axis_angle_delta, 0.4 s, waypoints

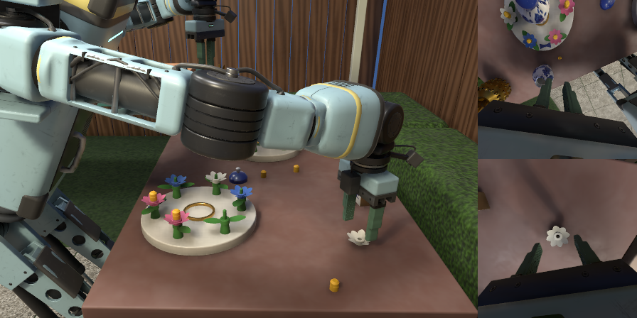R 621 -262 44, -1 0 -100, 23 -97 -1, 63. L 359 299 255, -1 0 -100, -75 -66 0, 22. Base. Camera 322 -869 461, 10 91 -40, 99 -11 -1

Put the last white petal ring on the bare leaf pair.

right position: 0.5 -0.1 -0.7; rotation: -0.63 -0.54 0.56 0.8
left position: 0.0 0.0 0.0
base: 0.0 0.0 0.0
